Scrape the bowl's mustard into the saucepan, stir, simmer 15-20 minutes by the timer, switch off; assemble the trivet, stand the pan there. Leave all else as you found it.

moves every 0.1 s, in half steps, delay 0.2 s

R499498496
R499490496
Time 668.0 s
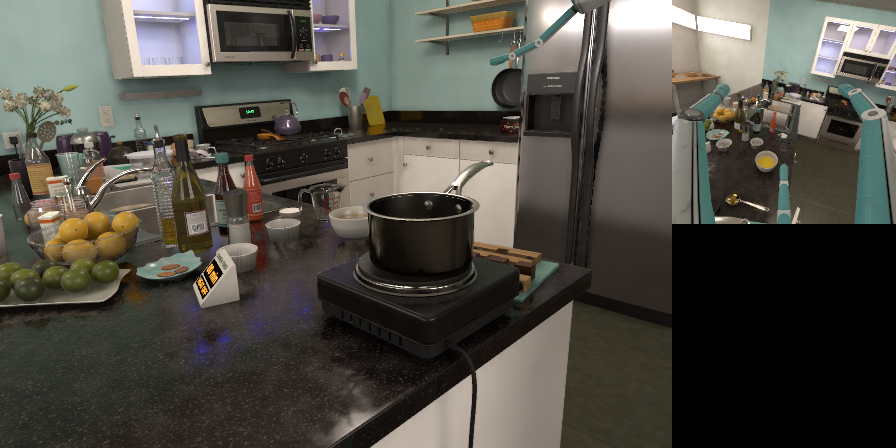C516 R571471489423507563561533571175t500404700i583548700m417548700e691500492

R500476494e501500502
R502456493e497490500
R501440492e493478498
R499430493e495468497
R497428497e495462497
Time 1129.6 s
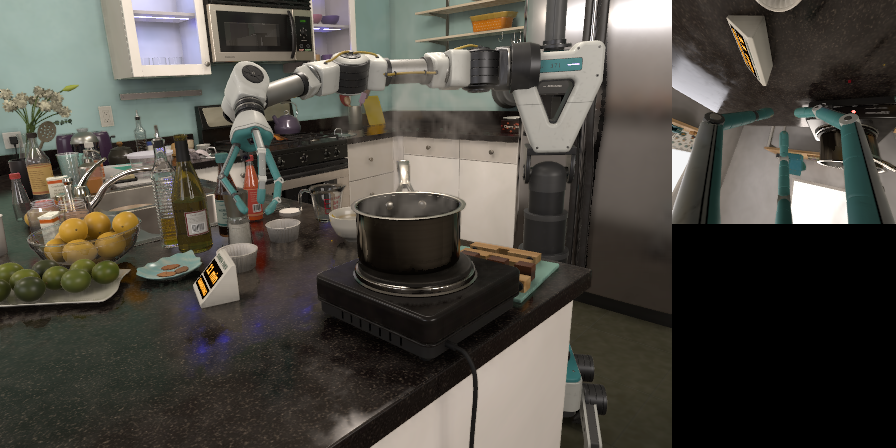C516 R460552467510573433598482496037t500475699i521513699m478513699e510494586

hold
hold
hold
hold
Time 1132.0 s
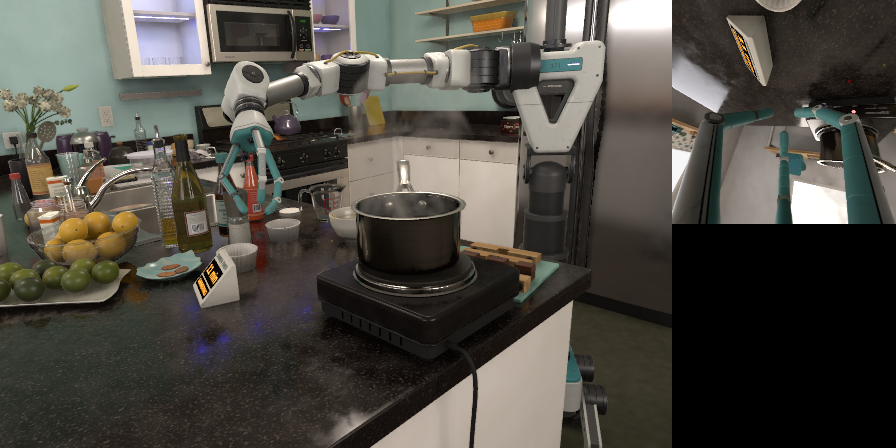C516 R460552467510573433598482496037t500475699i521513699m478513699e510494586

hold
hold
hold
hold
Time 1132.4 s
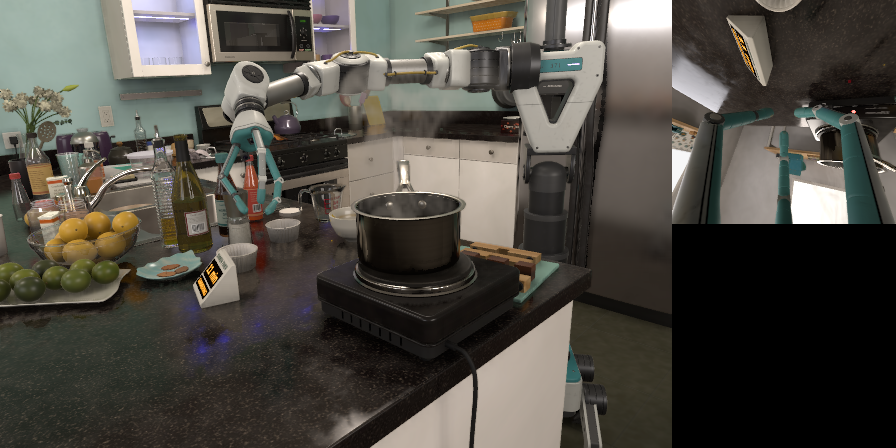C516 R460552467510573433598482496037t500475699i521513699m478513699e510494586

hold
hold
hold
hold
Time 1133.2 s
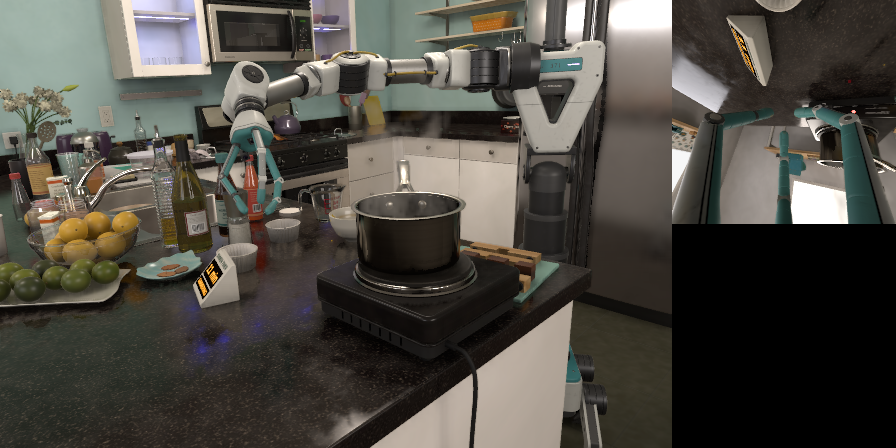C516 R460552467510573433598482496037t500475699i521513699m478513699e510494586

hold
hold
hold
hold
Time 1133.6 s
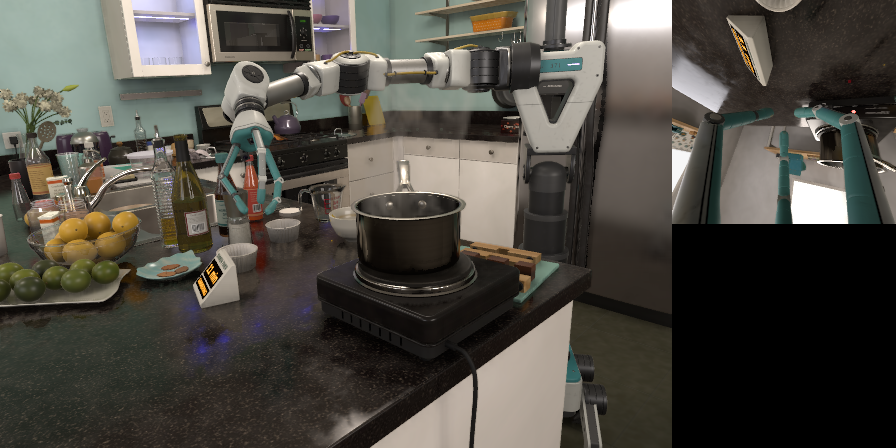C516 R460552467510573433598482496037t500475699i521513699m478513699e510494586

hold
hold
hold
hold
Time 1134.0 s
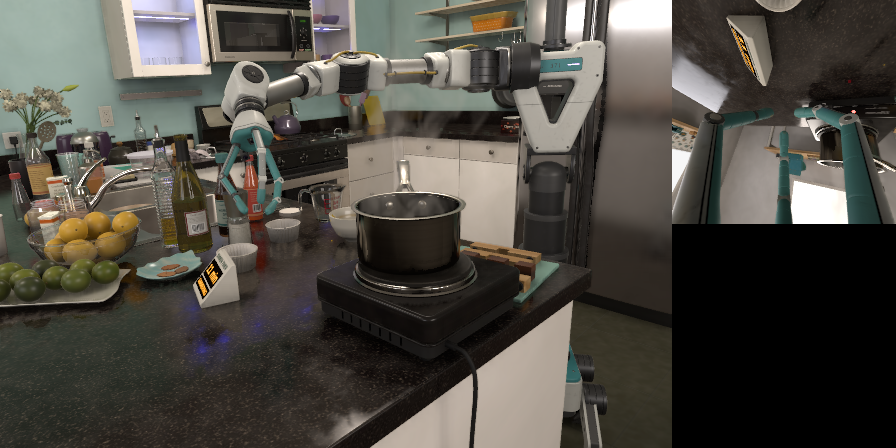C516 R460552467510573433598482496037t500475699i521513699m478513699e510494586

hold
hold
hold
hold
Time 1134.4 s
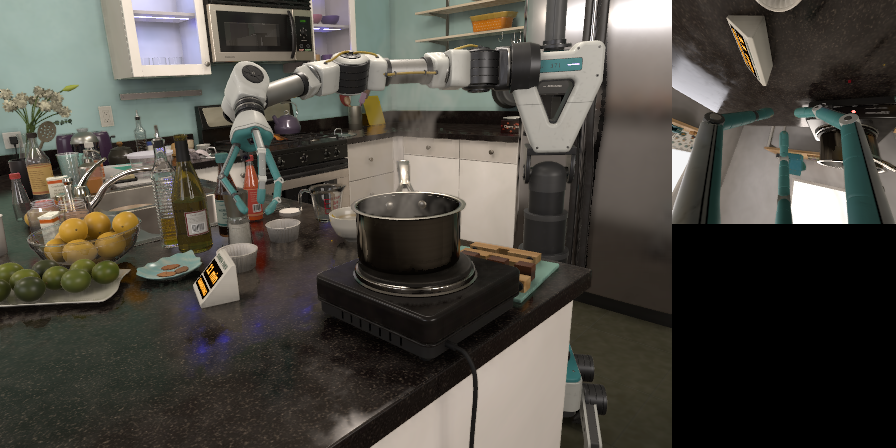C516 R460552467510573433598482496037t500475699i521513699m478513699e510494586

hold
hold
hold
hold
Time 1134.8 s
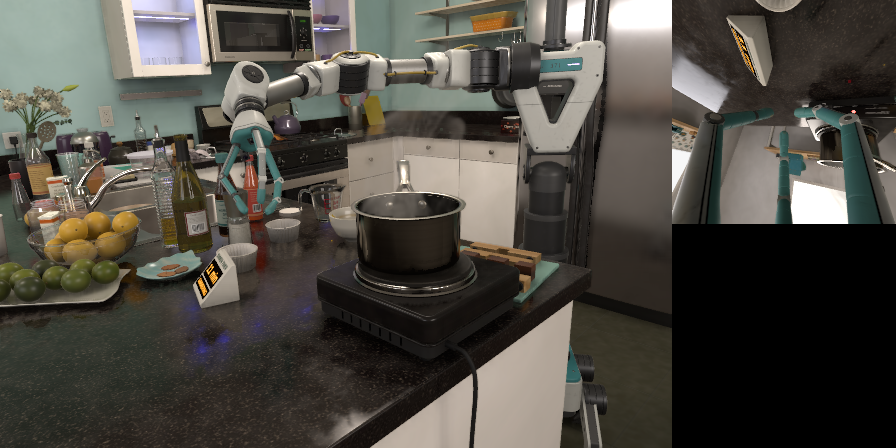C516 R460552467510573433598482496037t500475699i521513699m478513699e510494586

hold
hold
hold
hold
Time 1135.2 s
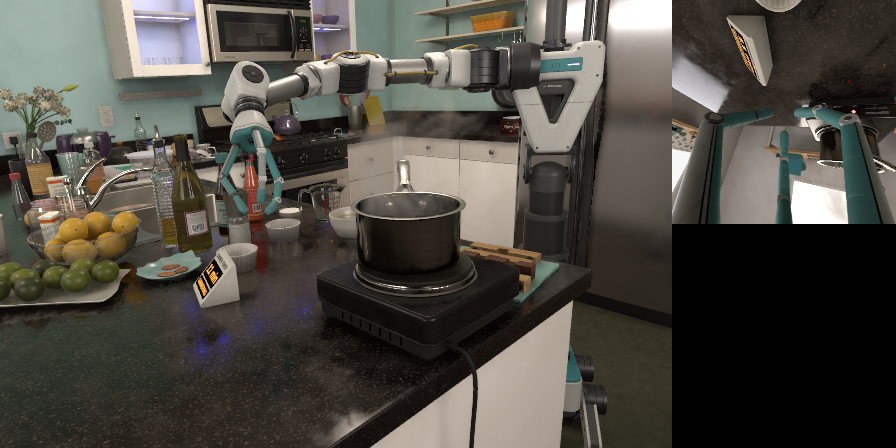C516 R460552467510573433598482496037t500475699i521513699m478513699e510494586

hold
hold
hold
hold
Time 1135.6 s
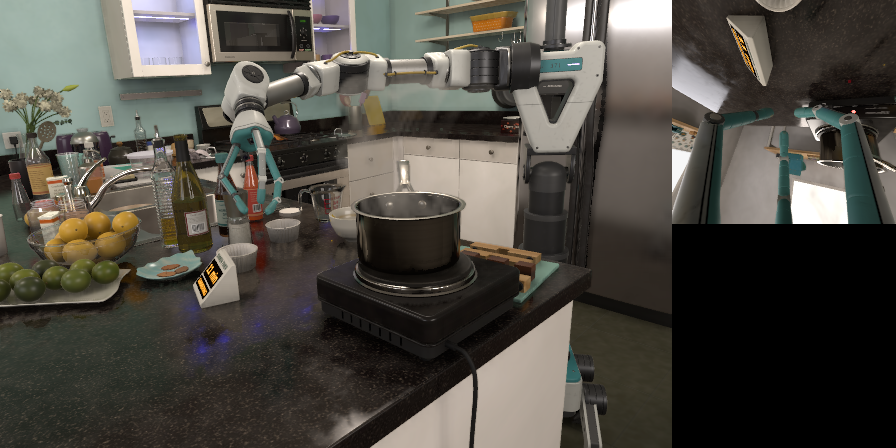C516 R460552467510573433598482496037t500475699i521513699m478513699e510494586

hold
hold
hold
hold
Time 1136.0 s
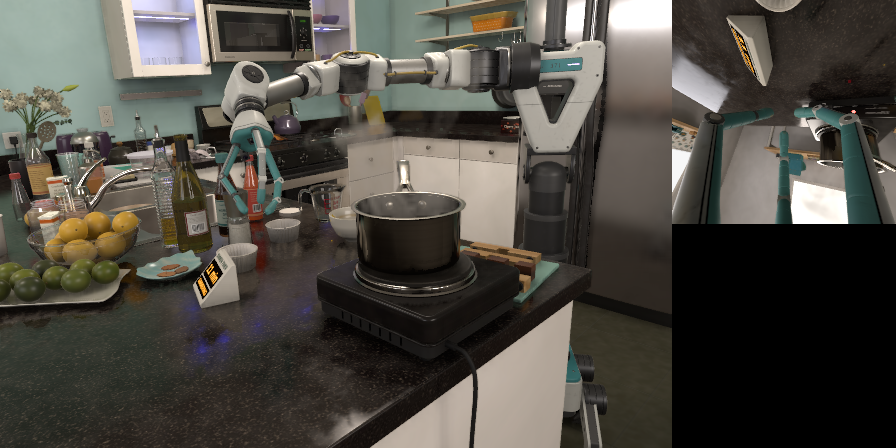C516 R460552467510573433598482496037t500475699i521513699m478513699e510494586

hold
hold
hold
hold
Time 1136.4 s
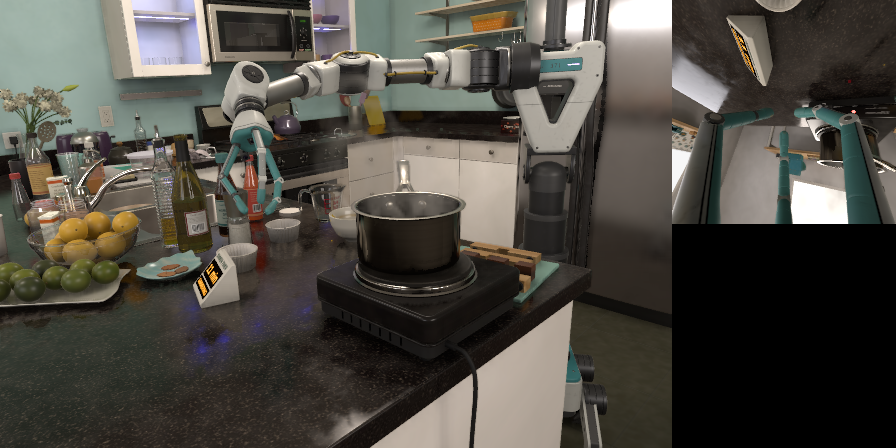C516 R460552467510573433598482496037t500475699i521513699m478513699e510494586

hold
hold
hold
hold
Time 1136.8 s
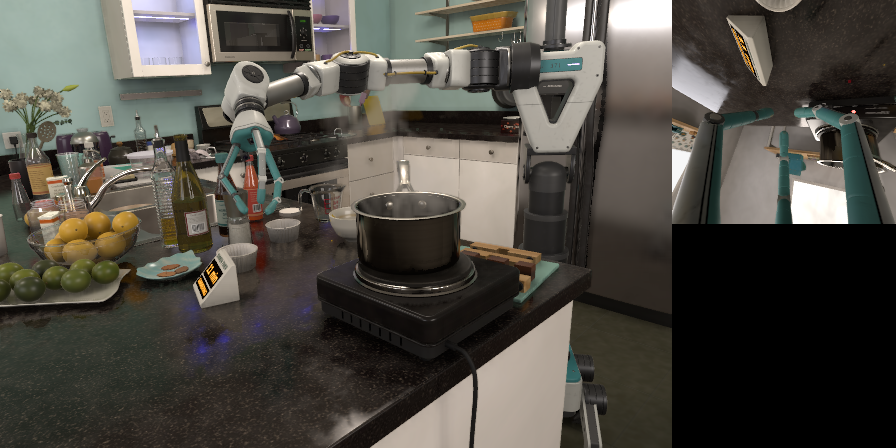C516 R460552467510573433598482496037t500475699i521513699m478513699e510494586

hold
hold
hold
hold
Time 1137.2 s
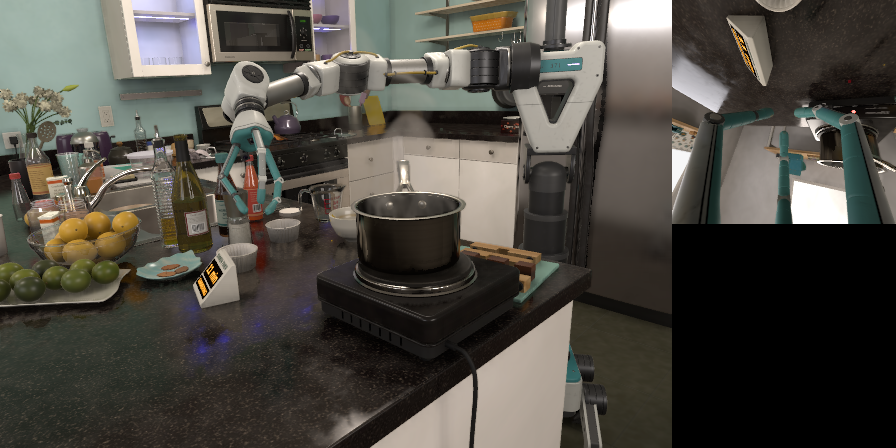C516 R460552467510573433598482496037t500475699i521513699m478513699e510494586

hold
hold
hold
hold
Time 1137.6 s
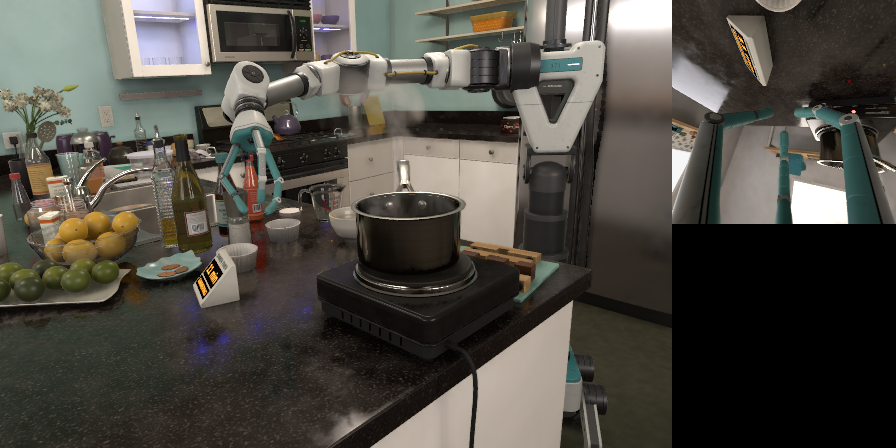C516 R460552467510573433598482496037t500475699i521513699m478513699e510494586

hold
hold
hold
hold
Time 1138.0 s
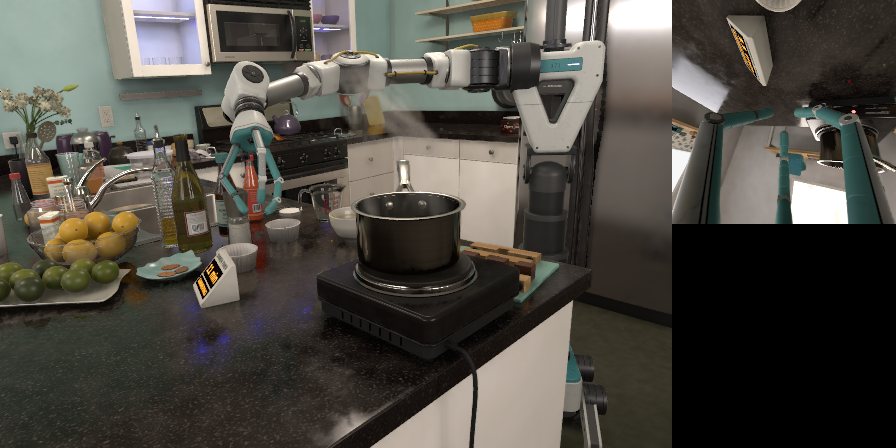C516 R460552467510573433598482496037t500475699i521513699m478513699e510494586

hold
hold
hold
hold
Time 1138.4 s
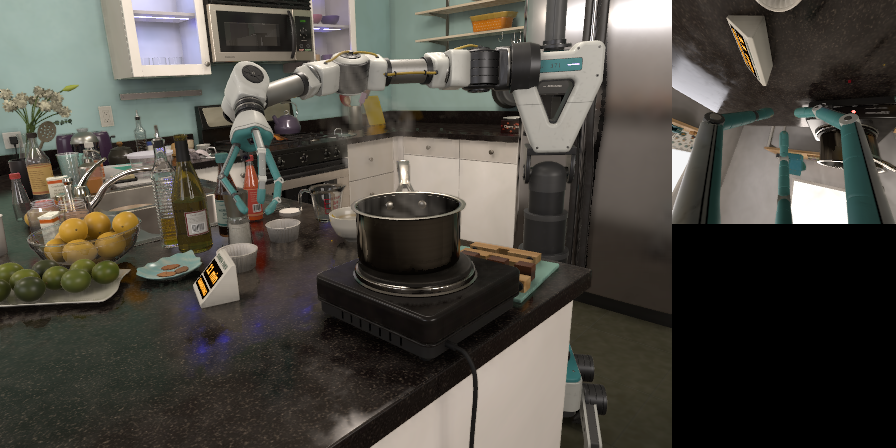C516 R460552467510573433598482496037t500475699i521513699m478513699e510494586

hold
hold
hold
hold
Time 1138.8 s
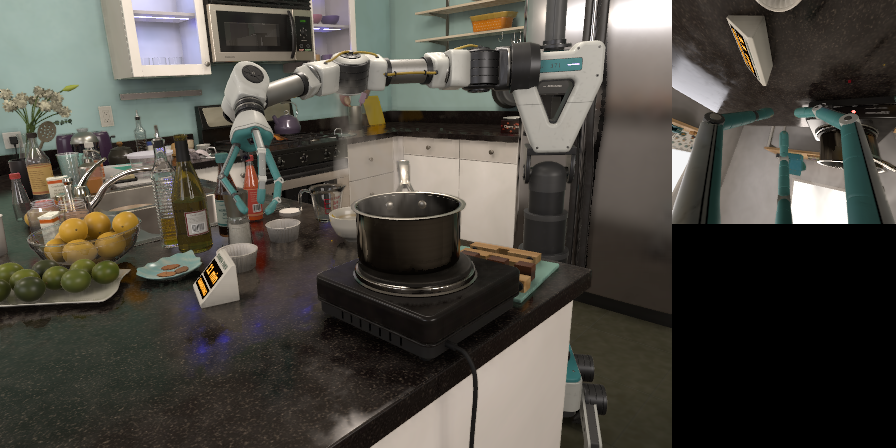C516 R460552467510573433598482496037t500475699i521513699m478513699e510494586

hold
hold
hold
hold
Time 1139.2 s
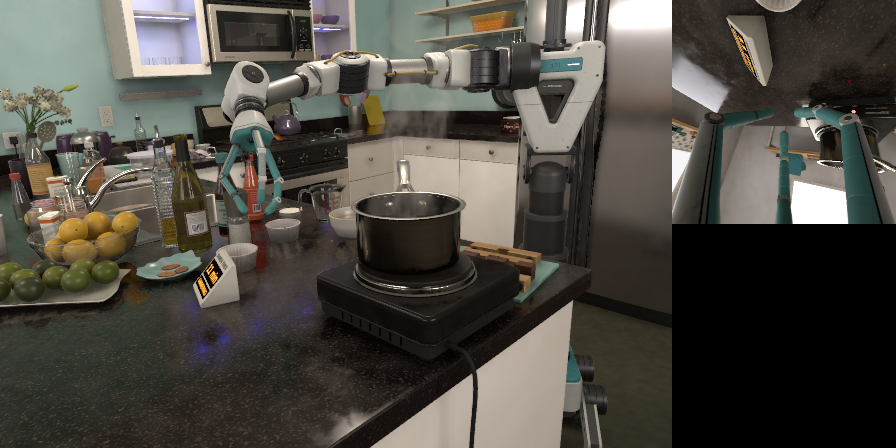C516 R460552467510573433598482496037t500475699i521513699m478513699e510494586

hold
hold
hold
hold
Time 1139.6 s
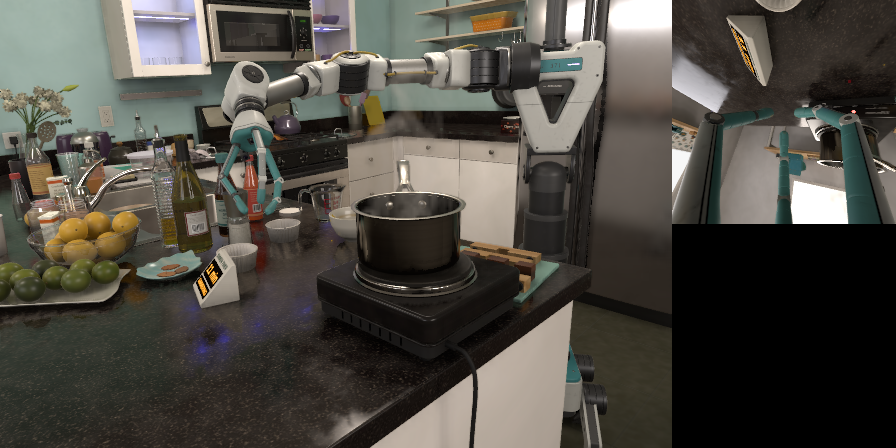C516 R460552467510573433598482496037t500475699i521513699m478513699e510494586

hold
hold
hold
hold
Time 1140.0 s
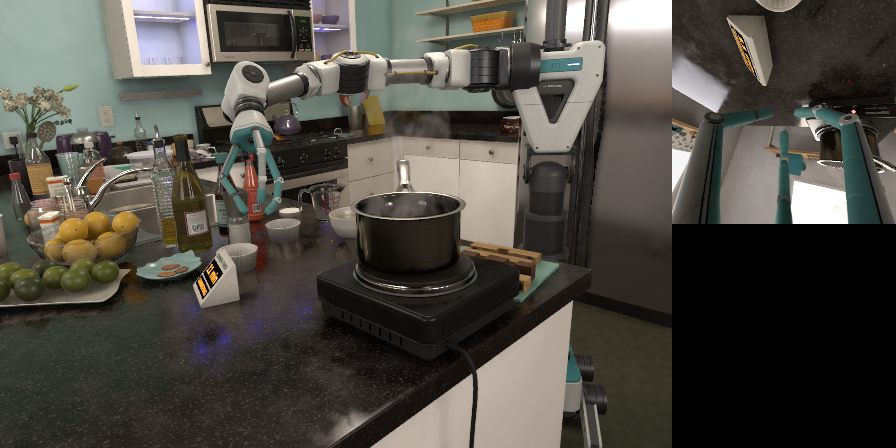C516 R460552467510573433598482496037t500475699i521513699m478513699e510494586

hold
hold
hold
hold
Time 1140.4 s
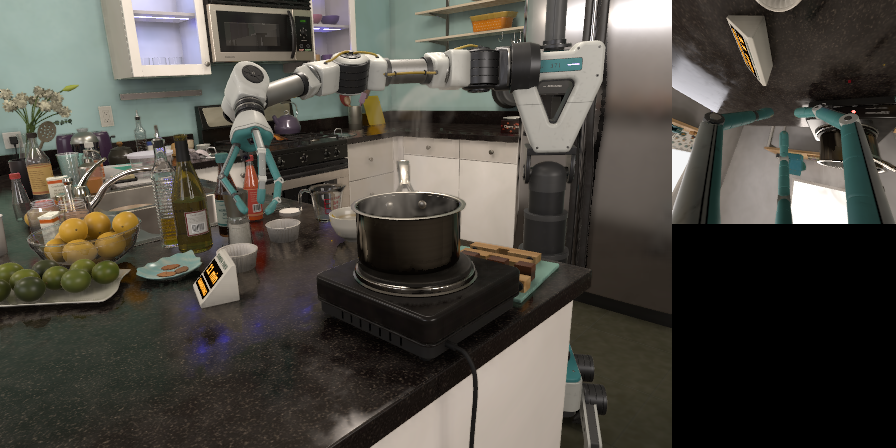C516 R460552467510573433598482496037t500475699i521513699m478513699e510494586

hold
hold
hold
hold
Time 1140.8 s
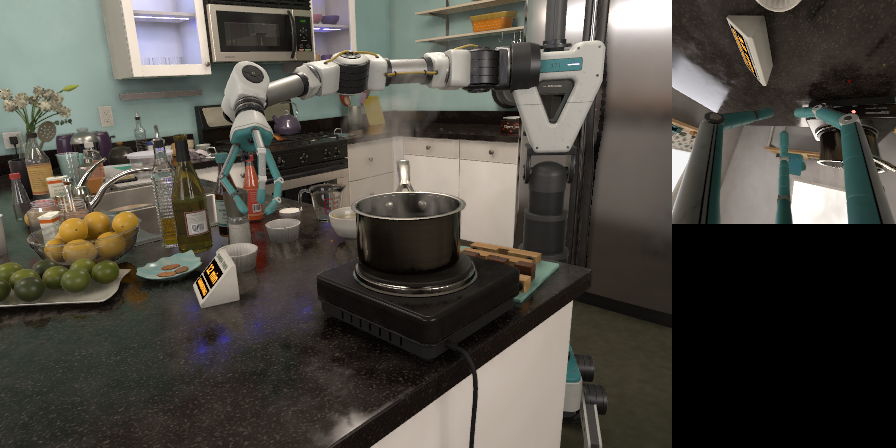C516 R460552467510573433598482496037t500475699i521513699m478513699e510494586

hold
hold
hold
hold
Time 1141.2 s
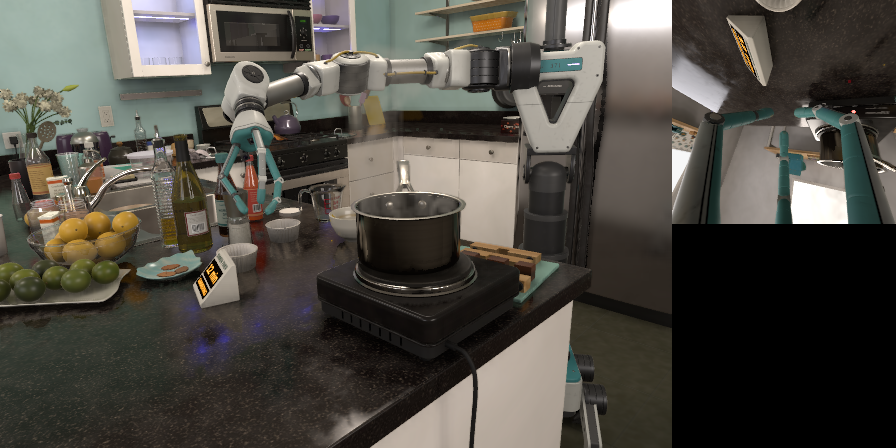C516 R460552467510573433598482496037t500475699i521513699m478513699e510494586

hold
hold
hold
hold
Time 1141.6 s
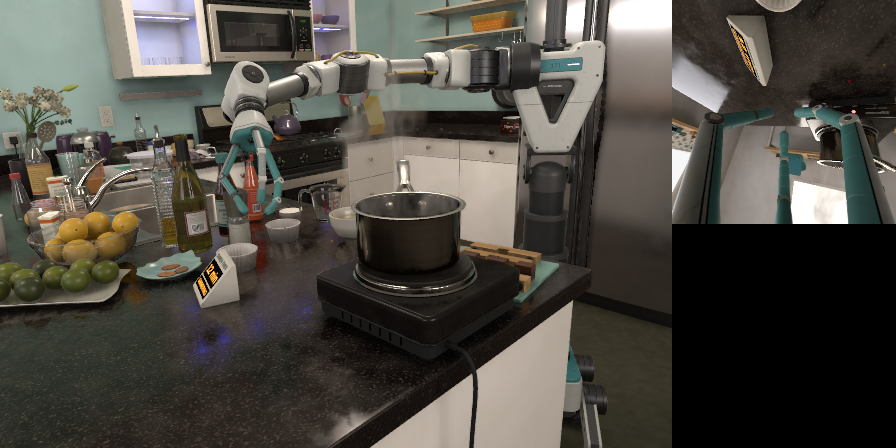C516 R460552467510573433598482496037t500475699i521513699m478513699e510494586

hold
hold
hold
hold
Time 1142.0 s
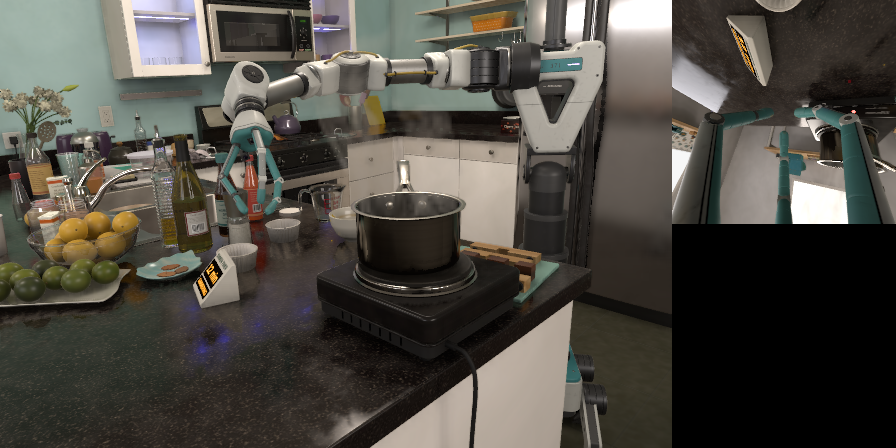C516 R460552467510573433598482496037t500475699i521513699m478513699e510494586

hold
hold
hold
hold
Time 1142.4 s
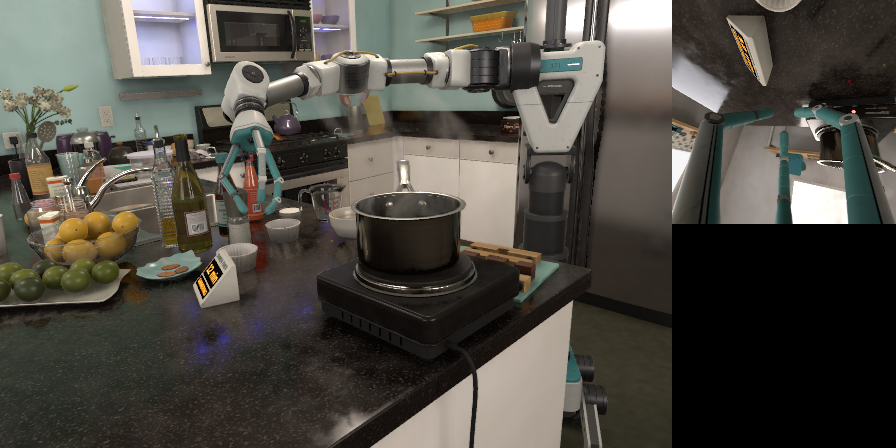C516 R460552467510573433598482496037t500475699i521513699m478513699e510494586

hold
hold
hold
hold
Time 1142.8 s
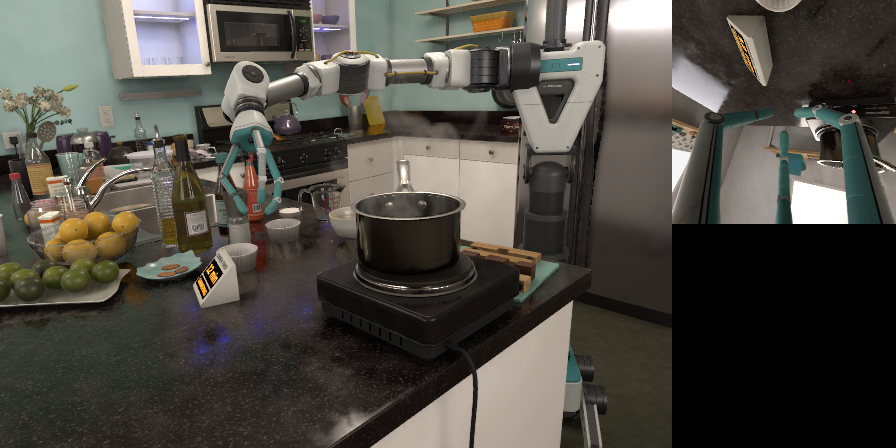C516 R460552467510573433598482496037t500475699i521513699m478513699e510494586

hold
hold
hold
hold
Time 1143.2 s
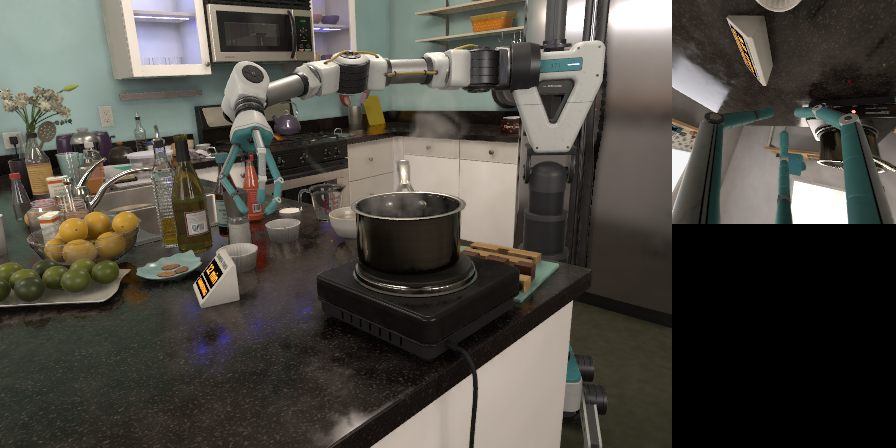C516 R460552467510573433598482496037t500475699i521513699m478513699e510494586

hold
hold
hold
hold
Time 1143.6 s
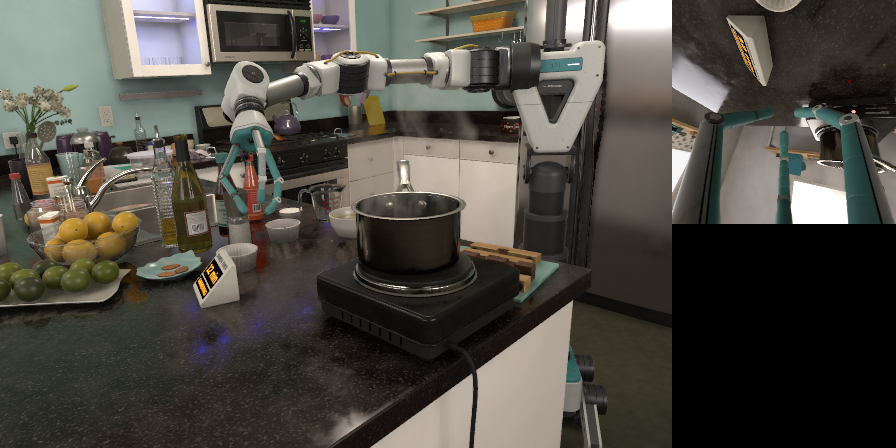C516 R460552467510573433598482496037t500475699i521513699m478513699e510494586

hold
hold
hold
hold
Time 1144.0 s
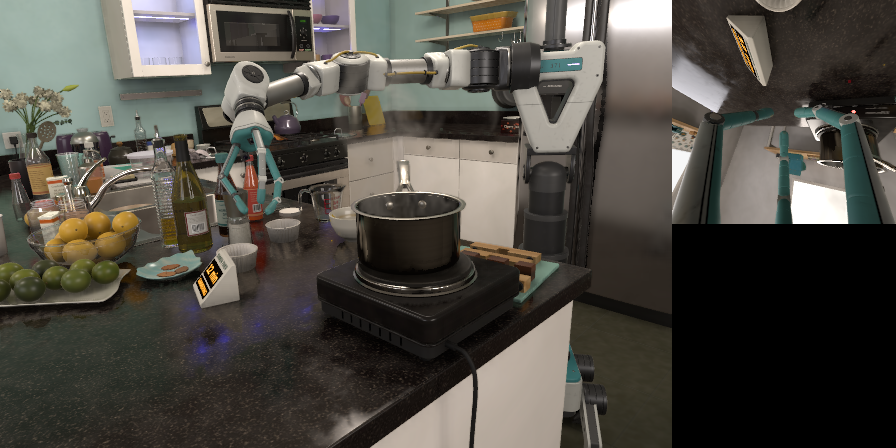C516 R460552467510573433598482496037t500475699i521513699m478513699e510494586

hold
hold
hold
hold
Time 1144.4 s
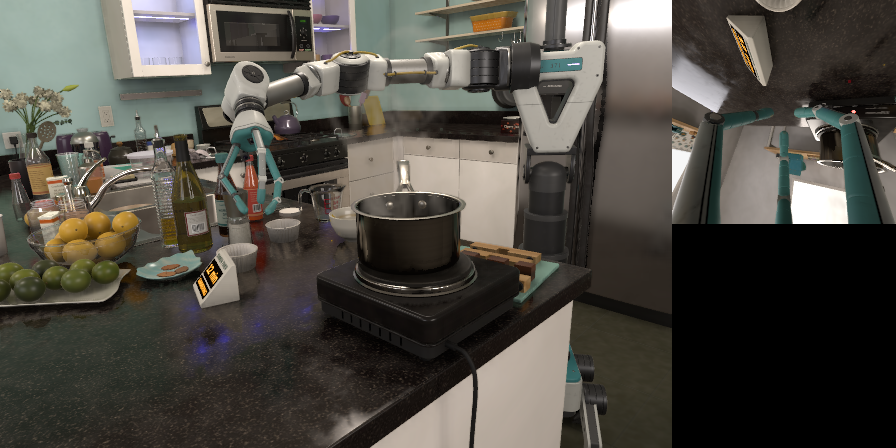C516 R460552467510573433598482496037t500475699i521513699m478513699e510494586

hold
hold
hold
hold
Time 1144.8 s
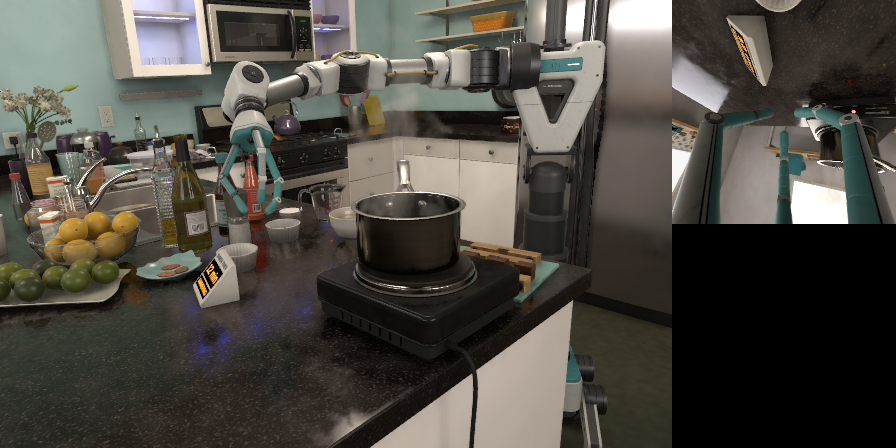C516 R460552467510573433598482496037t500475699i521513699m478513699e510494586

hold
hold
hold
hold
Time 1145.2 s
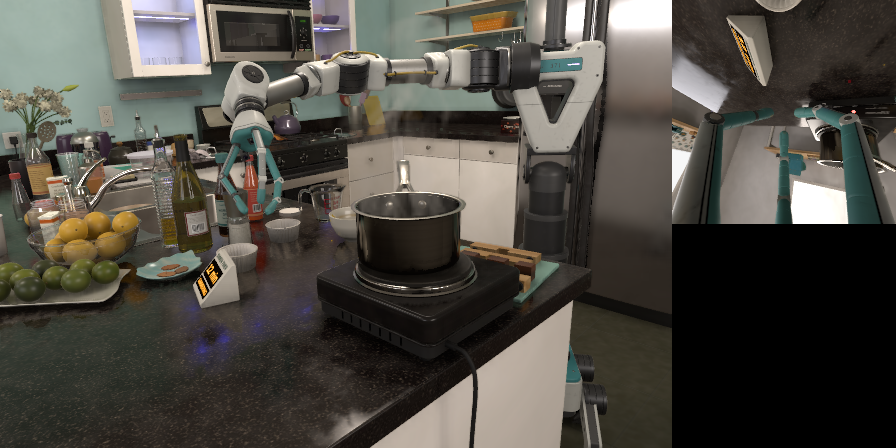C516 R460552467510573433598482496037t500475699i521513699m478513699e510494586

hold
hold
hold
hold
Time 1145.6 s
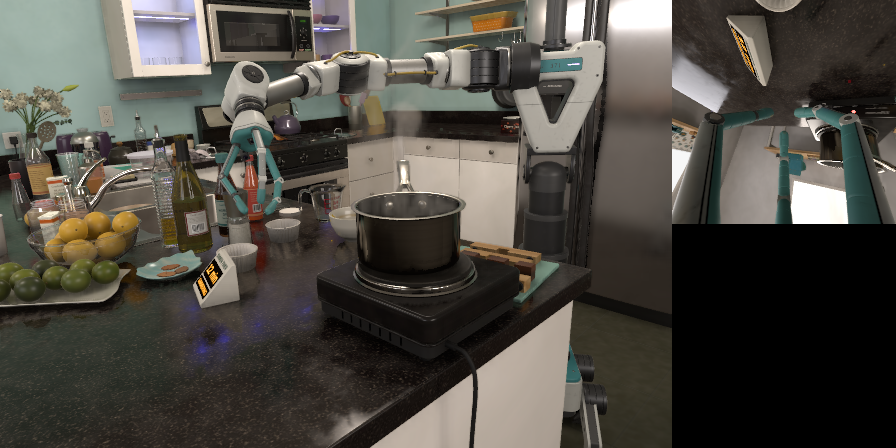C516 R460552467510573433598482496037t500475699i521513699m478513699e510494586

hold
hold
hold
hold
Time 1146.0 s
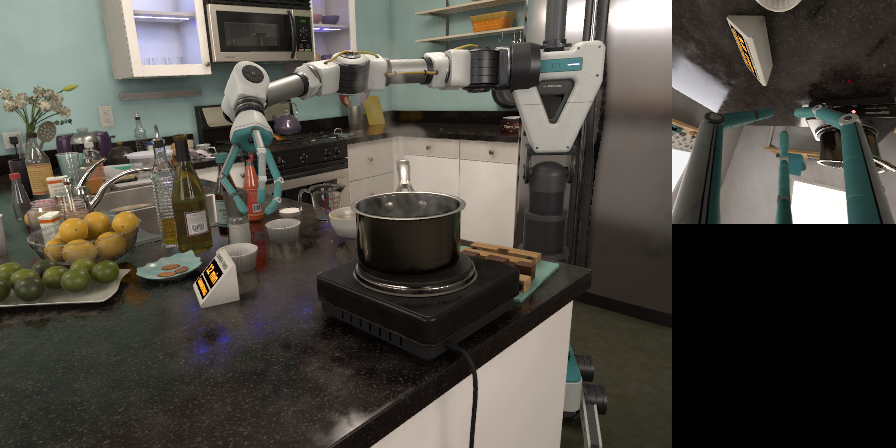C516 R460552467510573433598482496037t500475699i521513699m478513699e510494586

hold
hold
hold
hold
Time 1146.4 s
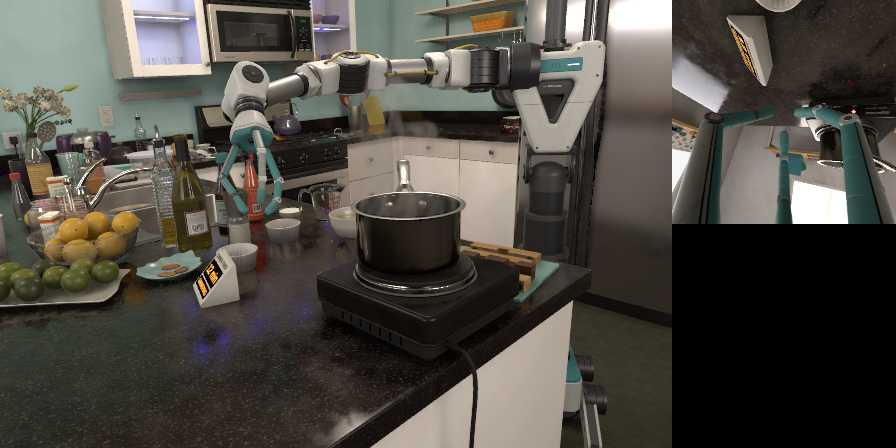C516 R460552467510573433598482496037t500475699i521513699m478513699e510494586

hold
hold
hold
hold
